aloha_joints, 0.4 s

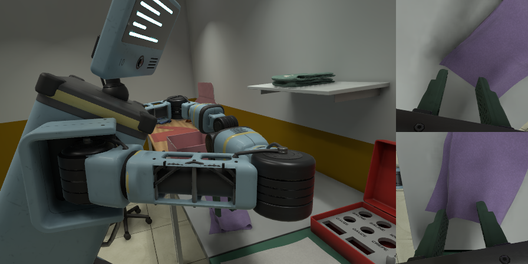R joints 116 33 -93 124 84 -85 -11, 387 -92 56, 0 4 -100, 98 22 1, 38. L joints 123 29 -100 103 93 -80 2, 481 100 55, -4 -1 -100, -95 -31 5, 38. Torso joints 356. Base. Camera 149 -725 466, 26 94 -24, 95 -29 -10
[2.148, 0.500, -1.754, 1.800, 1.616, -1.404, 0.033, 0.34, 2.027, 0.575, -1.631, 2.172, 1.460, -1.485, -0.191, 0.35, 0.356, 0.000, 0.000, 0.000]

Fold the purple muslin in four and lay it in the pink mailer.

[2.148, 0.519, -1.748, 1.958, 1.570, -1.386, 0.437, 0.40, 2.026, 0.545, -1.612, 2.036, 1.515, -1.476, -0.590, 0.40, 0.356, 0.000, 0.000, 0.000]
